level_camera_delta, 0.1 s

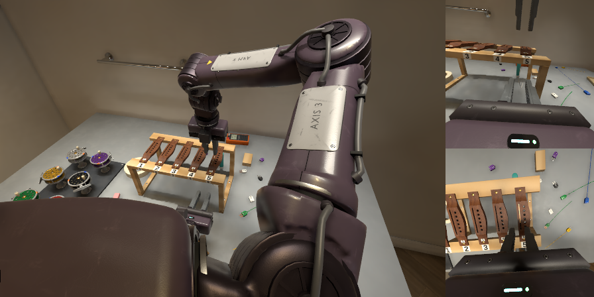R -40 465 545, 4 99 13, 97 0 -24, 20. L -66 582 447, 24 8 97, 97 0 -24, 24. Base. Camera 701, 0 64 77, 100 0 0

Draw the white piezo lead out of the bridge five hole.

R500500500500500500500 L503501509 B500500500
